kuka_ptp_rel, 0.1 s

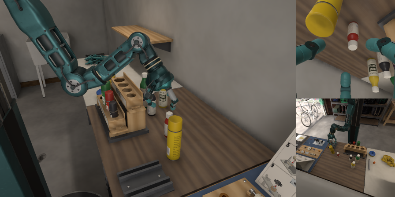R joints 15 16 112 -19 -94 -124, 510 -112 245, 28 20 -94, -34 94 10, 71, tips 0 -44 152, 38 22 153, -38 22 153. Torso joints 841. Base. Camera 269 -741 619, 24 85 -47, 96 -27 -1

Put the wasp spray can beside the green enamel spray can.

PTP_REL {A1 -0.32, A2 1.34, A3 -2.60, A4 -0.38, A5 3.80, A6 -8.38}
GRIP(70.4)
